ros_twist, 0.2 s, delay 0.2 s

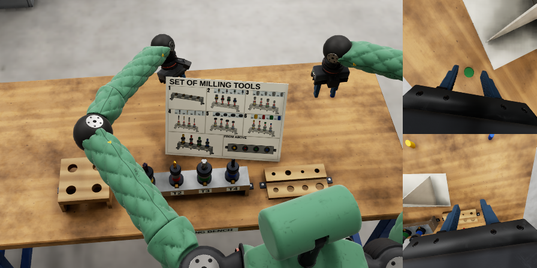R 721 -203 1051, 0 0 -100, 8 -100 0, 47. L 917 287 856, -27 -27 -93, -70 71 0, 51. Base. Camera -387 272 2426, 57 -3 -82, -5 -100 0

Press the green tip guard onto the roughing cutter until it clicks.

right_twist: {linear: {x: 0.000, y: 0.000, z: 0.000}, angular: {x: 0.00, y: 0.00, z: 0.00}}
right_gripper: {position: 0.047}
left_twist: {linear: {x: -0.004, y: 0.004, z: -0.003}, angular: {x: 0.00, y: 0.00, z: 0.00}}
left_gripper: {position: 0.051}
cmd_vel: {linear: {x: 0.000, y: 0.000}, angular: {z: 0.00}}
